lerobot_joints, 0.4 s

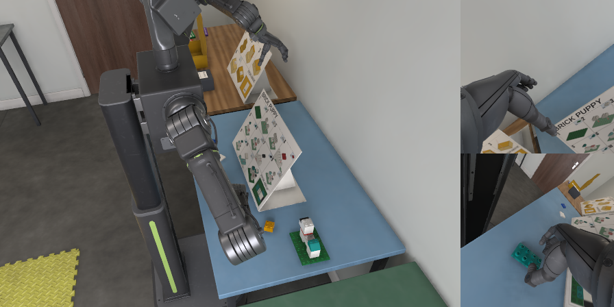R joints 23 60 -93 128 33 -33 -18, 161 -105 23, 0 0 -100, -7 100 0, 27, tips 13 12 90, 13 66 91, 6 37 63, -8 34 56, -18 32 50. L joints 145 57 -126 134 82 -68 75, 435 188 431, 0 0 -100, -100 0 0, 81, tips 13 10 103, 18 -89 104, 3 -90 105, -11 -90 102, -24 -88 86. Torso joints 816. Base. Camera 41 -920 1020, 14 74 -66, 97 -23 -6
{"right_j1.pos": 23.1, "right_j2.pos": 59.8, "right_j3.pos": -93.4, "right_j4.pos": 128.0, "right_j5.pos": 32.9, "right_j6.pos": -32.9, "right_j7.pos": -17.7, "right_grip.pos": 33, "right_thumb_x.pos": 13.0, "right_thumb_y.pos": 12.0, "right_thumb_z.pos": 90.3, "right_index_x.pos": 13.3, "right_index_y.pos": 66.1, "right_index_z.pos": 91.0, "right_middle_x.pos": 5.6, "right_middle_y.pos": 36.5, "right_middle_z.pos": 62.6, "right_ring_x.pos": -8.4, "right_ring_y.pos": 33.9, "right_ring_z.pos": 55.7, "right_little_x.pos": -18.1, "right_little_y.pos": 32.4, "right_little_z.pos": 49.8, "left_j1.pos": 144.6, "left_j2.pos": 56.7, "left_j3.pos": -125.8, "left_j4.pos": 133.6, "left_j5.pos": 82.5, "left_j6.pos": -68.3, "left_j7.pos": 75.3, "left_grip.pos": 100, "left_thumb_x.pos": 12.6, "left_thumb_y.pos": 10.4, "left_thumb_z.pos": 103.3, "left_index_x.pos": 17.7, "left_index_y.pos": -89.1, "left_index_z.pos": 104.2, "left_middle_x.pos": 3.3, "left_middle_y.pos": -89.6, "left_middle_z.pos": 105.2, "left_ring_x.pos": -10.5, "left_ring_y.pos": -90.1, "left_ring_z.pos": 102.1, "left_little_x.pos": -23.6, "left_little_y.pos": -87.9, "left_little_z.pos": 85.7, "t1.pos": 815.7, "forward.pos": 0.0, "left.pos": 0.0, "turn_left.pos": 0.0}

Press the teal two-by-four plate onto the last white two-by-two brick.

{"right_j1.pos": 22.3, "right_j2.pos": 58.1, "right_j3.pos": -94.1, "right_j4.pos": 123.4, "right_j5.pos": 33.0, "right_j6.pos": -29.9, "right_j7.pos": -19.1, "right_grip.pos": 33, "right_thumb_x.pos": 12.8, "right_thumb_y.pos": 11.9, "right_thumb_z.pos": 90.1, "right_index_x.pos": 13.3, "right_index_y.pos": 66.3, "right_index_z.pos": 91.1, "right_middle_x.pos": 5.6, "right_middle_y.pos": 36.5, "right_middle_z.pos": 61.8, "right_ring_x.pos": -8.5, "right_ring_y.pos": 34.2, "right_ring_z.pos": 55.5, "right_little_x.pos": -17.8, "right_little_y.pos": 32.3, "right_little_z.pos": 49.7, "left_j1.pos": 144.6, "left_j2.pos": 56.7, "left_j3.pos": -125.8, "left_j4.pos": 133.6, "left_j5.pos": 82.5, "left_j6.pos": -68.3, "left_j7.pos": 75.3, "left_grip.pos": 100, "left_thumb_x.pos": 12.6, "left_thumb_y.pos": 10.4, "left_thumb_z.pos": 103.3, "left_index_x.pos": 17.7, "left_index_y.pos": -89.1, "left_index_z.pos": 104.2, "left_middle_x.pos": 3.3, "left_middle_y.pos": -89.6, "left_middle_z.pos": 105.2, "left_ring_x.pos": -10.5, "left_ring_y.pos": -90.1, "left_ring_z.pos": 102.1, "left_little_x.pos": -23.6, "left_little_y.pos": -87.9, "left_little_z.pos": 85.7, "t1.pos": 815.7, "forward.pos": -0.1, "left.pos": 0.1, "turn_left.pos": 0.0}
